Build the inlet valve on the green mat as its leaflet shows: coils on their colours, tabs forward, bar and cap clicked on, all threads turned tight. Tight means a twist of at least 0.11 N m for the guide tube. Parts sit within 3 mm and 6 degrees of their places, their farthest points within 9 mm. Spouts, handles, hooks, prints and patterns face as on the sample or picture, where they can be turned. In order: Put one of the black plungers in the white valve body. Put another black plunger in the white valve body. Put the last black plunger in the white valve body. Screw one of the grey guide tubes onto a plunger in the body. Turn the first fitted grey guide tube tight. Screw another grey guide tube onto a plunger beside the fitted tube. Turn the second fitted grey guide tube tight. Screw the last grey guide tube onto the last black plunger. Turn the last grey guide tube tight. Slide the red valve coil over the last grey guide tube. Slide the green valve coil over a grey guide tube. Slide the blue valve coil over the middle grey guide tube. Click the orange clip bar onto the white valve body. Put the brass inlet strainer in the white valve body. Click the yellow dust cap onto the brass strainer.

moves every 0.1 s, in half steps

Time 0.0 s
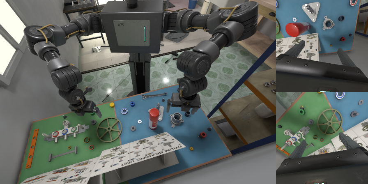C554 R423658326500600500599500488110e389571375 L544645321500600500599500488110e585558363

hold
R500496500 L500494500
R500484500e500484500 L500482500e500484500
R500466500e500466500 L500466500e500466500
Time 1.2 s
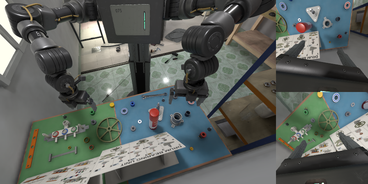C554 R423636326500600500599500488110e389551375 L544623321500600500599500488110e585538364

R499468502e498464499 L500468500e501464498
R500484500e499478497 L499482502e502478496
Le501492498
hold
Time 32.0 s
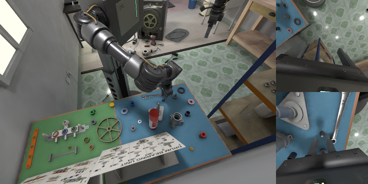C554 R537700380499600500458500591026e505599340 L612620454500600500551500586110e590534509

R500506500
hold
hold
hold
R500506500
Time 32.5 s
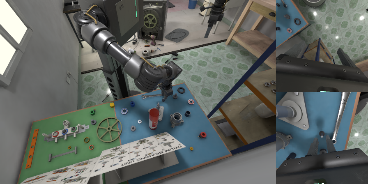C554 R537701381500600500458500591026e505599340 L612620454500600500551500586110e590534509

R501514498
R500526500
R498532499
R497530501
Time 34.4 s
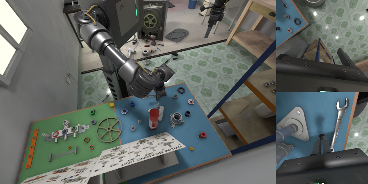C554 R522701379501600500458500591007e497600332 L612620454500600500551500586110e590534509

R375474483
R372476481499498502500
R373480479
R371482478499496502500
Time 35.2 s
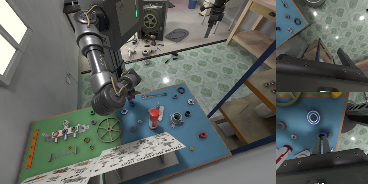C554 R470692370500600500452500588007e462599312 L612620454500600500551500586110e590534509

R375486467500488500500
R375488467500488500500
R376490465500488500500
R375490462500488500500
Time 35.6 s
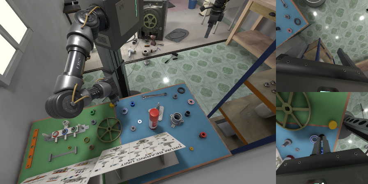C554 R444690363500600500445500583007e421593308 L612620454500600500551500586110e590534509

R377490459500486500500
R380490453500486500500
R382490450498486499500
R383492451498486499500
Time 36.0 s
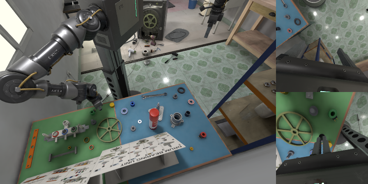C554 R418688354499600500438499578007e387573317 L612620454500600500551500586110e590534509

R382494450500488500500
R383496448501490498500
R380498445500490500500
R381500443498492499500
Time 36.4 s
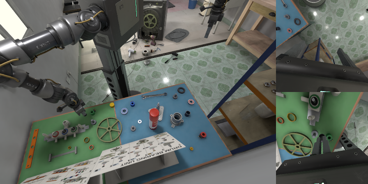C554 R393687343500600500432500573007e376558325 L612620454500600500551500586110e590534509

R384500442500494500500e482474520
R382502441500496500500e494488508
R385506438e517508484
R388512438e538534464
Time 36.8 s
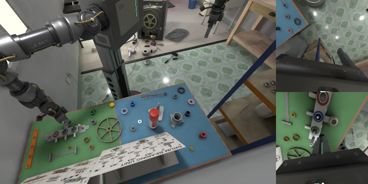C554 R369688330501600500429500571007e376555326 L612620454500600500551500586110e590534509

R393518438e542558459
R407524445499500502500e536574467
R426530456e528582477
R452532472
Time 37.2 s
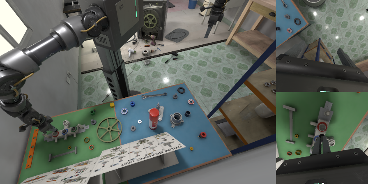C554 R350692319500600500429500571007e384569319 L612620454500600501551500586110e590534509

R474530486
R489522494
R496512498
hold
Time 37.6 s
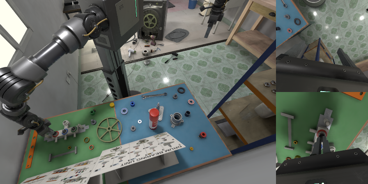C554 R346697317500600500429500571007e385578319 L612620454500600500551500586110e590534509

hold
hold
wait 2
R500500500
R499502502
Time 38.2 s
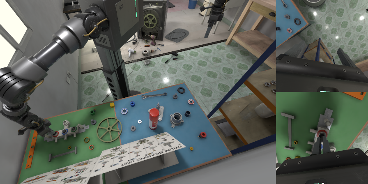C554 R346697317500600500429500571007e385578319 L612620454500600500551500586110e590534509

R499506502
R499510502
R500512500
R500512500e495508504
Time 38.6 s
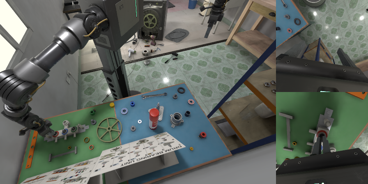C554 R346699317500600500429500571007e385580319 L612620454500600500551500586110e590534509

R500510500
R499510502
R502510501
hold
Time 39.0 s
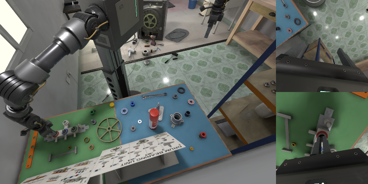C554 R346701317500600500429500571007e385582319 L612620454500600500551500586110e590534509

hold
R498502499500500500510
R498502499500500500509
hold
hold
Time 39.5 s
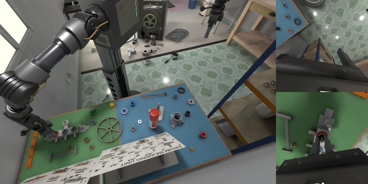C554 R346702317500600500429500571016e385582320 L612620454500600500551500586110e590534509

R500494500
R502486501
R506472501
R513460505
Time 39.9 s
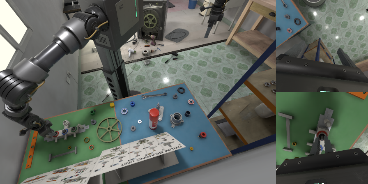C554 R346699317500600500429500571016e385579319 L612620454500600500551500586110e590534509

R535454512500500500517
R565458523
R587466533501498498500
R595474535501494498500
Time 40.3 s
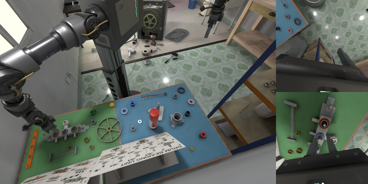C554 R358690321500600499429500571033e385564318 L612620454500600500551500586110e590533509

R596484536500482500500
R596492533500462500500
R591498533503444499500
R588500531503432499500
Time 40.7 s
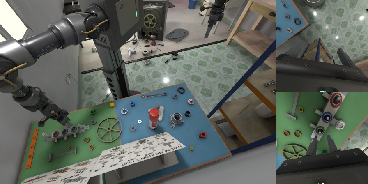C554 R378688328500600500414500551033e386557318 L612620454500600500551500586110e590534509

R580504529500426500500
R576508527500420500500
R570512526500418500500
R566514524500418500500
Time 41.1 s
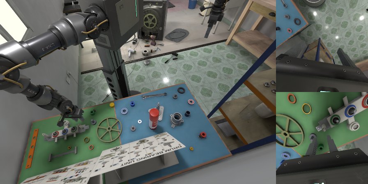C554 R394689334500600500400500497033e387559318 L612620454500600500551500586110e590534509

R558518522501424498500
R550522518501430498500
R536526513500446500500
R525528509500464500500
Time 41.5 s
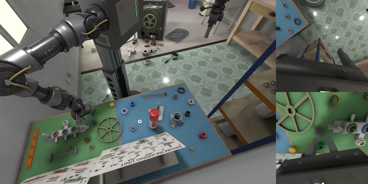C554 R404694338500600500413500450033e388566316 L612620454500600500551500586110e590534509

R513524505500482500500
R506516501500492500500
R500508500
hold
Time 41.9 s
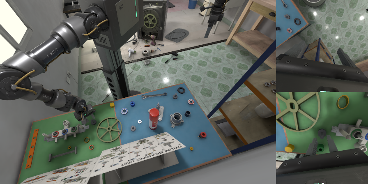C554 R406698338500600500418500442033e388570316 L612620454500600500551500586110e590534509

hold
hold
R500506500
R500516500
R502532501
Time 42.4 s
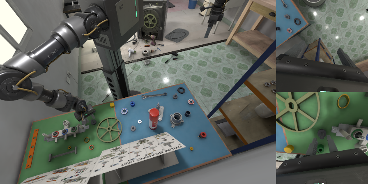C554 R406699338500600500418500443033e388572316 L612620454500600500551500586110e590534509

R499542502
R499536502
R500524500500500500467
R501512498
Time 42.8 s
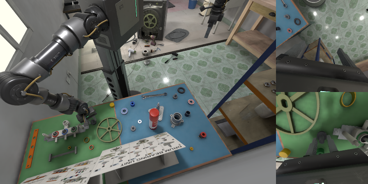C554 R406706338500600500418500443033e389579316 L612620454500600500551500586110e590534509

R500506500
hold
hold
hold
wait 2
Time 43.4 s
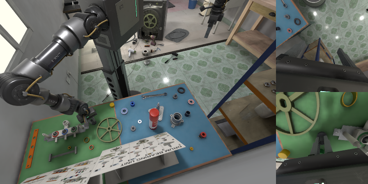C554 R406707338500600500418500443014e389579316 L612620454500600500551500586110e590534509

R500492500
R497480501
R486466509500494500500
R470454518500488500500
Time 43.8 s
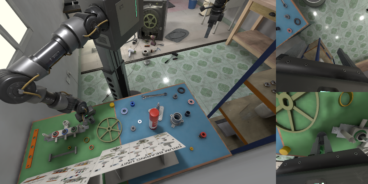C554 R404702339500600500420500440014e389576316 L612620454500600500551500586110e590534509

R446444525500476500500
R427440526500466500500
R415442514500458500500
R417450494500452500500
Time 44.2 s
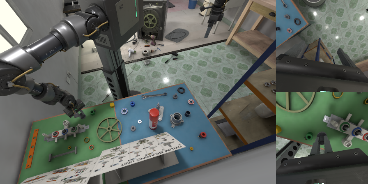C554 R389690343500600500437500422014e387564317 L612620454500600500551500586110e590534509

R425460462500450500500
R437472439500450500500
R456490426500456500500
R471506428500466500500
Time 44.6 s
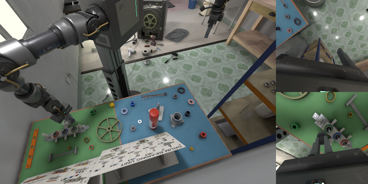C554 R377686331500600500467500406014e389556317 L612620454500600500551500586110e590534509

R485520447500480500500
R492526468500488500500
R499522486
R499510497
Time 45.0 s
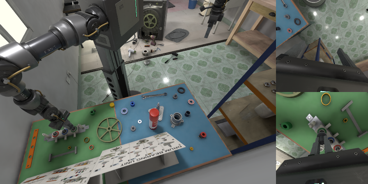C554 R376690324500600500474500403014e388559317 L612620454500600500551500586110e590534509

R501504503
hold
hold
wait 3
R500502500
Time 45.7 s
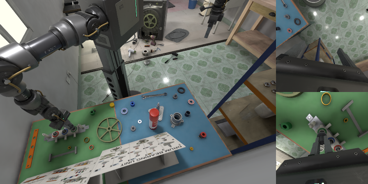C554 R376691325500600500474500403014e388560317 L612620454500600500551500586110e590534509

R499506502
R499510502
R498510499
R498512499
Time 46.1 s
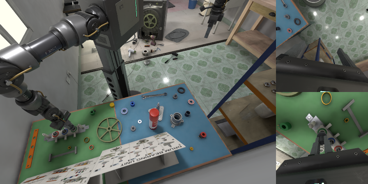C554 R376692325500600500474500403014e388561317 L612620454500600500551500586110e590534509

R500512500
R502512501
R502510501
R500510500
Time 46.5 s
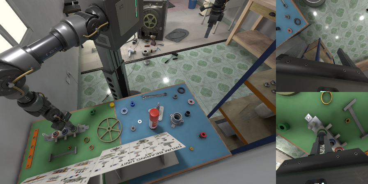C554 R376695325500600500474500403014e388564317 L612620454500600500551500586110e590534509

R500512500
R500512500
R500512500
R500512500
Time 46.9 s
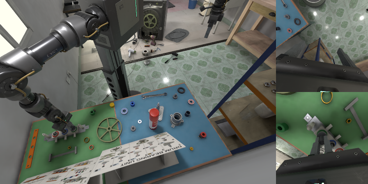C554 R375697325500600500474500403014e387566317 L612620454500600500551500586110e590534509

R500512500
R500508500
R500504500
hold
hold
